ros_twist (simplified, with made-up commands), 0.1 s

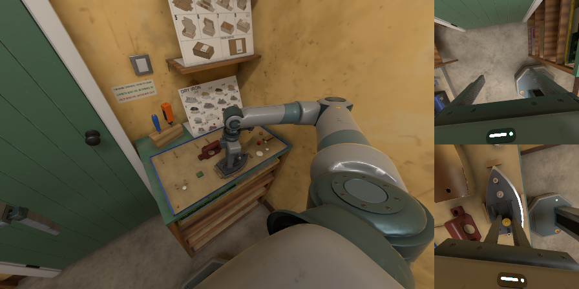R 457 -345 60, 0 0 -100, -93 37 0, 29. L 496 345 142, 0 0 -100, 0 -100 0, 128. Base. Head -34 44. Camera 122 -46 621, 59 -40 -70, -56 -83 0

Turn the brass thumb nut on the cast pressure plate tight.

right_twist: {linear: {x: 0.004, y: 0.002, z: 0.000}, angular: {x: 0.01, y: 0.01, z: 1.74}}
right_gripper: {position: 0.029}
left_twist: {linear: {x: 0.000, y: 0.000, z: 0.000}, angular: {x: 0.00, y: 0.00, z: 0.00}}
left_gripper: {position: 0.128}
cmd_vel: {linear: {x: 0.000, y: 0.000}, angular: {z: 0.00}}
head: {pan: 0.00, tilt: 0.00}
